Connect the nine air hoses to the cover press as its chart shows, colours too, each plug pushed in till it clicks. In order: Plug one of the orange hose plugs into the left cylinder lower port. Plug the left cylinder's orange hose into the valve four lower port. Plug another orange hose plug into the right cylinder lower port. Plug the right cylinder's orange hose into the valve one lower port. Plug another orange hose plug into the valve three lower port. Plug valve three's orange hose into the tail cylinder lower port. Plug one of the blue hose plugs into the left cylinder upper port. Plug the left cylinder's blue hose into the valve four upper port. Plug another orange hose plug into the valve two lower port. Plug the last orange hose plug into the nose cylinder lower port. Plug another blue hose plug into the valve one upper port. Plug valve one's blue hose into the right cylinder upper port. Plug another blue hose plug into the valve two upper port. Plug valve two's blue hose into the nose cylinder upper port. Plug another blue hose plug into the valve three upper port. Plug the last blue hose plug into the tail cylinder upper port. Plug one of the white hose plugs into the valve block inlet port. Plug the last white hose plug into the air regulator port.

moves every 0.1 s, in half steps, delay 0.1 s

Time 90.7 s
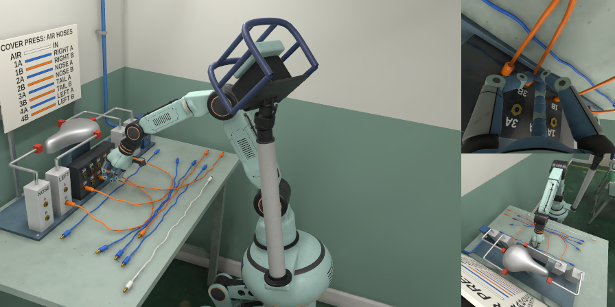C527 R405724607452588507485500401004t500483643i507494646m502503645e508628586

R501502494t500498502i486502496m503494497
R503504496i486502495
hold
R496502499t500501500m506492496
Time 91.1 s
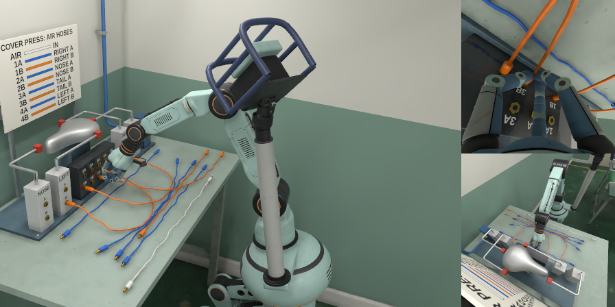C527 R405724607451587507486500401006t500481645i508496647m500504646e510627585

Ri487501495
hold
hold
R492504501i486501495
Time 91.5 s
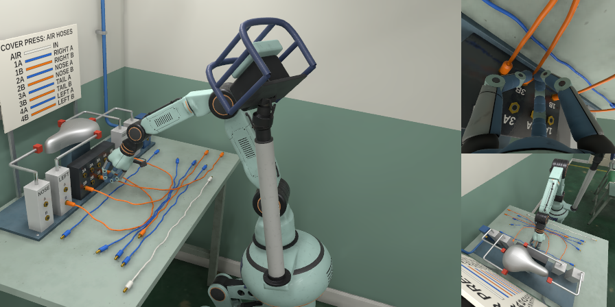C527 R405724606451587507487500401006t500480645i508496647m500504647e510627585

R488504502
R483504503t500502500
R475504506
R468504507
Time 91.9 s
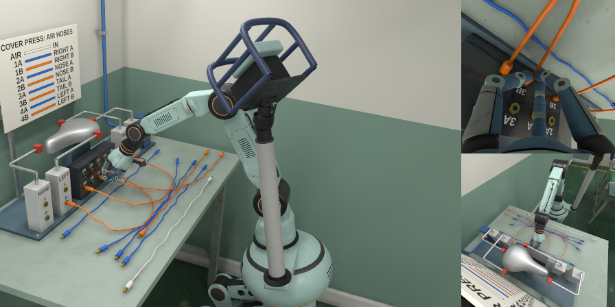C527 R405724607451587507486500401005t500481644i508496648m500504647e509628585

R466504507
R469508505
Rt500503499i481494491
hold
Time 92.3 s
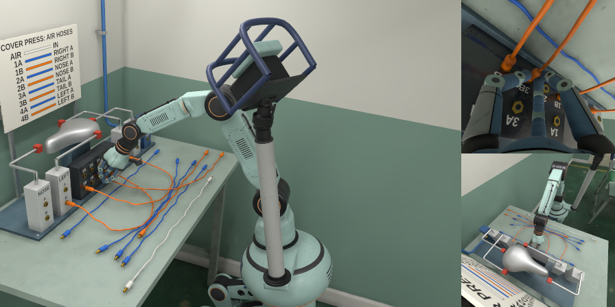C527 R401724608451587507486500401006t500479646i510504651m500501646e507629586

R494508501
R496508501
R504508499
R513508496
R517506495m508495495
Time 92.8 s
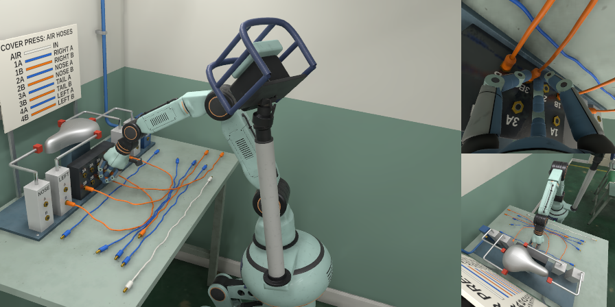C527 R401724608450586507487500401006t500479646i509504651m499501647e507629586

R517504495
R511504496
hold
R502506498498500498500t500505498
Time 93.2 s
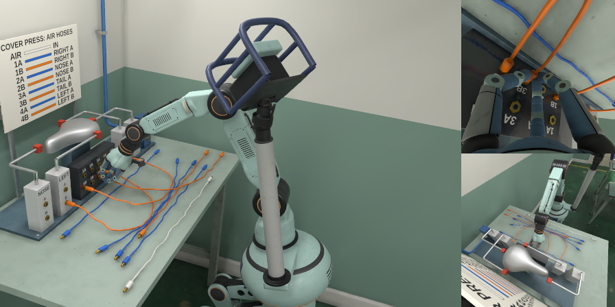C527 R404724607450586507487500401006t500478646i506503650m496500648e509628585

hold
Rt500505499
hold
Rt500484500i503503499m497505500
